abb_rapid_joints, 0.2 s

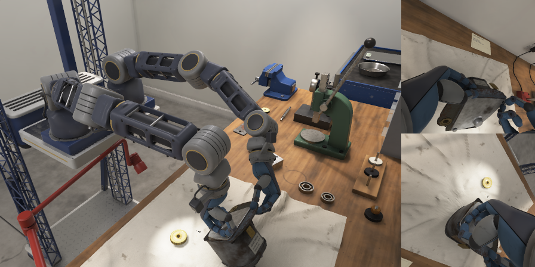R joints 24 73 57 33 132 -79 8, 912 -261 149, 70 1 -71, -71 14 -70, 0, tips 15 30 90, 15 48 92, 6 38 53, -8 36 47. L joints 4 77 51 42 -8 37 60, 926 -160 155, -6 -96 -28, -74 -14 66, 0, tips 14 -34 104, 18 -45 105, 5 -46 105, -9 -46 102. Torso joints 626. Camera 1123 -674 704, -48 70 -54, 83 56 -1
T_ROB_R: MoveAbsJ [24.2,73.2,56.6,32.8,131.7,-79.3,7.7], vmax, fine, tool0;
T_ROB_R: g_MoveTo 0.0;
T_ROB_R: Set_thumb [15.1,30.5,90.0];
T_ROB_R: Set_index [15.3,47.9,91.9];
T_ROB_R: Set_middle [5.5,37.9,53.0];
T_ROB_R: Set_ring [-8.2,35.8,47.1];
T_ROB_L: MoveAbsJ [4.2,76.8,50.9,42.3,-7.9,36.6,59.5], vmax, fine, tool0;
T_ROB_L: g_MoveTo 0.0;
T_ROB_L: Set_thumb [13.9,-34.3,104.3];
T_ROB_L: Set_index [17.9,-45.5,104.6];
T_ROB_L: Set_middle [4.7,-45.6,104.8];
T_ROB_L: Set_ring [-9.1,-46.1,102.2];
Set_torso [626.2];

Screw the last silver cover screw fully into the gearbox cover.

T_ROB_R: MoveAbsJ [24.6,73.5,57.2,32.5,132.8,-79.2,9.5], vmax, fine, tool0;
T_ROB_R: Set_thumb [15.1,31.0,89.5];
T_ROB_R: Set_index [15.3,47.4,91.4];
T_ROB_R: Set_middle [5.5,38.0,52.9];
T_ROB_R: Set_ring [-8.2,35.5,47.4];
T_ROB_L: MoveAbsJ [3.8,77.1,50.5,42.2,-8.1,36.7,59.8], vmax, fine, tool0;
T_ROB_L: Set_thumb [18.5,-73.3,78.2];
T_ROB_L: Set_index [16.1,-26.5,94.5];
T_ROB_L: Set_middle [4.2,-34.4,98.6];
T_ROB_L: Set_ring [-8.8,-41.3,100.2];
